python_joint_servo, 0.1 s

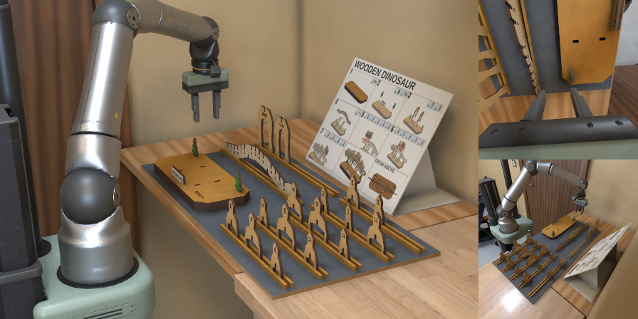R joints -59 34 -23 79 16 68 124, 460 420 141, 0 6 -100, -100 0 0, 44. Torso joints 513. Base. Camera -283 -1441 750, 38 86 -34, 91 -42 -3
arm.servo_j([-1.025, 0.589, -0.394, 1.370, 0.278, 1.190, 2.171])
arm.gripper.move(0.044)
torso.move(0.513)
base.move(0.000, 0.000, 0.000)

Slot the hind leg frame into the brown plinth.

arm.servo_j([-0.915, 0.638, -0.368, 1.234, 0.344, 1.237, 2.094])
